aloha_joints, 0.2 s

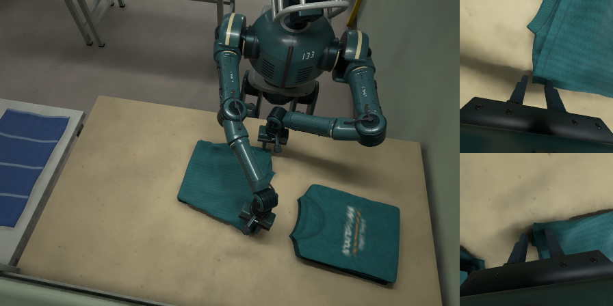R joints 84 -11 -109 25 -89 73 51, 635 -20 836, 18 -12 -98, -22 -97 8, 35. L joints 95 12 -112 119 -98 69 111, 299 -1 841, 3 -1 -100, 5 -100 1, 35. Torso joints 364. Base. Camera 934 -40 1934, -47 -9 -88, -20 98 1
[1.659, 0.204, -1.958, 2.072, -1.709, 1.206, 1.932, 0.32, 1.465, -0.193, -1.894, 0.444, -1.553, 1.278, 0.893, 0.32, 0.364, 0.000, 0.000, 0.000]

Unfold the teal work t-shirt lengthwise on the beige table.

[1.652, 0.185, -1.981, 2.053, -1.712, 1.197, 1.945, 0.32, 1.441, -0.216, -1.897, 0.393, -1.555, 1.268, 0.883, 0.32, 0.364, 0.000, 0.000, 0.000]
